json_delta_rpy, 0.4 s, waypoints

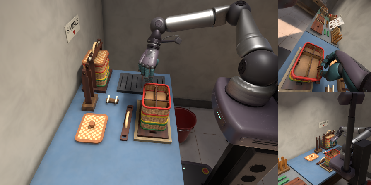R 404 -162 227, -2 3 -100, 22 98 2, 12, tips 15 33 125, 24 60 126, 6 60 125, -10 40 66, -21 39 59. Base. Camera 398 548 717, 6 -77 -63, -99 -13 6

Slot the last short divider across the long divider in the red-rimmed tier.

{"arm": {"position": {"x": 24.1, "y": -124.9, "z": -32.2}, "rotation": {"roll": -0.7, "pitch": -0.1, "yaw": -29.2}, "thumb": {"thumb_x": 0.2, "thumb_y": 0.0, "thumb_z": 0.0}, "index": {"index_x": 0.0, "index_y": -0.1, "index_z": 0.0}, "middle": {"middle_x": 0.0, "middle_y": 0.1, "middle_z": 0.0}, "ring": {"ring_x": 0.0, "ring_y": 0.0, "ring_z": 0.1}, "little": {"little_x": 0.2, "little_y": 0.0, "little_z": 0.1}}}
